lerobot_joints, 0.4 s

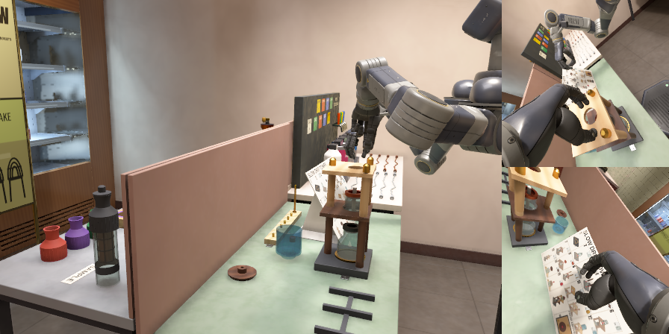R joints 69 54 -44 110 76 -104 -20, 417 -296 293, 0 0 -100, 76 65 0, 35, tips 15 22 125, 24 72 125, 6 71 126, -10 40 65, -21 40 59. L joints 55 99 -64 113 121 -74 -23, 353 86 385, 5 0 -100, -7 100 -1, 51, tips 14 -14 124, 23 -79 125, 6 -80 125, -10 -40 66, -21 -40 59. Torso joints 559. Base. Camera 263 1254 559, 35 -91 -21, -93 -36 1
{"right_j1.pos": 69.0, "right_j2.pos": 53.7, "right_j3.pos": -44.4, "right_j4.pos": 109.9, "right_j5.pos": 75.6, "right_j6.pos": -103.8, "right_j7.pos": -20.3, "right_grip.pos": 36, "right_thumb_x.pos": 14.9, "right_thumb_y.pos": 22.0, "right_thumb_z.pos": 124.5, "right_index_x.pos": 24.0, "right_index_y.pos": 71.7, "right_index_z.pos": 125.5, "right_middle_x.pos": 6.4, "right_middle_y.pos": 71.4, "right_middle_z.pos": 125.7, "right_ring_x.pos": -9.6, "right_ring_y.pos": 40.5, "right_ring_z.pos": 65.5, "right_little_x.pos": -21.2, "right_little_y.pos": 39.6, "right_little_z.pos": 59.2, "left_j1.pos": 55.1, "left_j2.pos": 99.4, "left_j3.pos": -64.2, "left_j4.pos": 113.1, "left_j5.pos": 121.1, "left_j6.pos": -73.6, "left_j7.pos": -23.2, "left_grip.pos": 53, "left_thumb_x.pos": 14.5, "left_thumb_y.pos": -13.8, "left_thumb_z.pos": 124.4, "left_index_x.pos": 23.5, "left_index_y.pos": -79.4, "left_index_z.pos": 125.4, "left_middle_x.pos": 6.2, "left_middle_y.pos": -80.0, "left_middle_z.pos": 125.2, "left_ring_x.pos": -9.9, "left_ring_y.pos": -40.2, "left_ring_z.pos": 66.1, "left_little_x.pos": -21.2, "left_little_y.pos": -39.5, "left_little_z.pos": 59.5, "t1.pos": 559.2, "forward.pos": 0.0, "left.pos": 0.0, "turn_left.pos": 0.0}

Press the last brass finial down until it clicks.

{"right_j1.pos": 69.0, "right_j2.pos": 53.7, "right_j3.pos": -44.5, "right_j4.pos": 109.9, "right_j5.pos": 75.6, "right_j6.pos": -103.8, "right_j7.pos": -20.3, "right_grip.pos": 36, "right_thumb_x.pos": 15.0, "right_thumb_y.pos": 21.5, "right_thumb_z.pos": 124.5, "right_index_x.pos": 24.0, "right_index_y.pos": 72.1, "right_index_z.pos": 125.5, "right_middle_x.pos": 6.4, "right_middle_y.pos": 71.5, "right_middle_z.pos": 125.6, "right_ring_x.pos": -9.6, "right_ring_y.pos": 40.4, "right_ring_z.pos": 65.6, "right_little_x.pos": -21.0, "right_little_y.pos": 39.6, "right_little_z.pos": 59.3, "left_j1.pos": 53.9, "left_j2.pos": 95.9, "left_j3.pos": -70.6, "left_j4.pos": 113.6, "left_j5.pos": 118.2, "left_j6.pos": -71.0, "left_j7.pos": -23.9, "left_grip.pos": 53, "left_thumb_x.pos": 14.5, "left_thumb_y.pos": -13.9, "left_thumb_z.pos": 124.4, "left_index_x.pos": 23.5, "left_index_y.pos": -79.5, "left_index_z.pos": 125.3, "left_middle_x.pos": 6.2, "left_middle_y.pos": -80.1, "left_middle_z.pos": 125.2, "left_ring_x.pos": -9.9, "left_ring_y.pos": -40.2, "left_ring_z.pos": 65.8, "left_little_x.pos": -20.9, "left_little_y.pos": -39.6, "left_little_z.pos": 59.5, "t1.pos": 559.4, "forward.pos": 0.0, "left.pos": 0.0, "turn_left.pos": 0.0}
